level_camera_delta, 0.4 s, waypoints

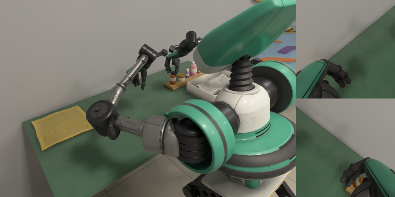R 111 491 1057, -1 100 0, -59 0 80, 30, tips 15 24 124, 24 69 125, 6 69 126, -10 40 66, -21 39 60. L -62 494 923, 0 100 0, 60 0 -80, 31, tips 15 -24 124, 24 -70 125, 6 -70 125, -10 -40 66, -21 -39 60. Base. Camera 694, -2 53 85, 100 4 0

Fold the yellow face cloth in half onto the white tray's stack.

R500500500500500500501t500500500i500501500m500500500r500501500l500500500 L500500500500500500501t500501501i500500500m500500500l499500499 B518620500
